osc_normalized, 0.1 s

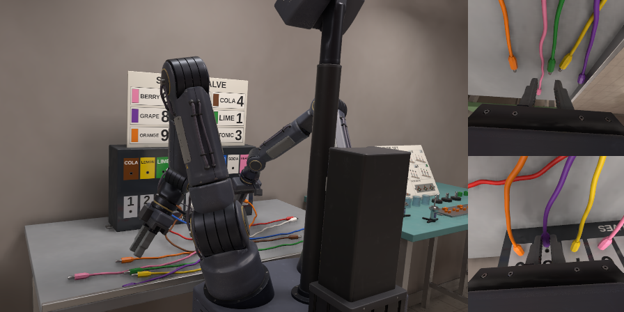R 593 -173 76, 53 0 -85, 0 100 0, 14. L 313 310 63, 1 53 -85, -100 2 0, 29. Base. Camera -673 622 475, 85 -51 -14, -51 -86 5

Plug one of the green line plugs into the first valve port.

[-0.004, 0.000, 0.002, 0.003, -0.004, 0.002, 1.00, -0.010, 0.007, -0.001, 0.003, 0.001, 0.004, 0.46, 0.000, 0.000, 0.000]
